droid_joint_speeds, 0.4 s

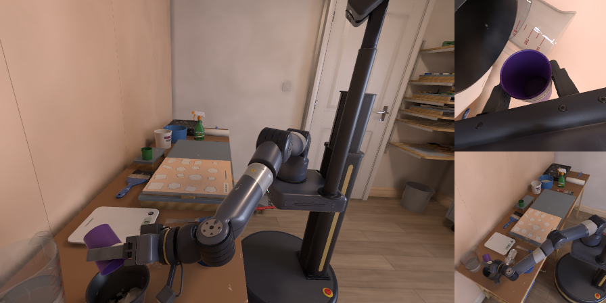R joints -59 83 22 -83 60 -38, 622 574 135, 97 -4 -23, 18 73 66, 54. Torso joints 433. Base. Camera 410 901 484, -4 -94 -34, -100 2 7

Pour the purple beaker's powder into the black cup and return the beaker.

[0.13, -0.25, 0.16, 0.76, -0.22, 0.48, 0.55, 0.000, 0.000, 0.000, 0.000]
